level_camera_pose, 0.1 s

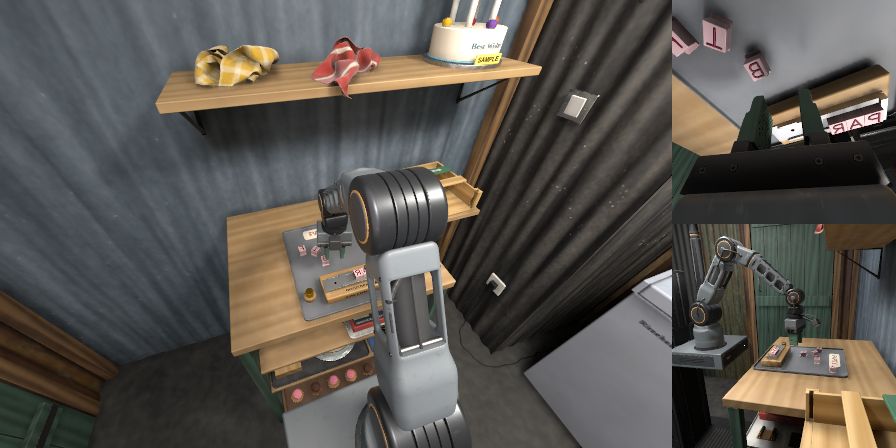R -5 582 517, 0 100 0, 100 0 5, 32. Base. Camera 1523, 0 67 74, 100 0 0
R499645379500600500600500505032 B500500500

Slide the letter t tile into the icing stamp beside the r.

R494646384500600501589500546032
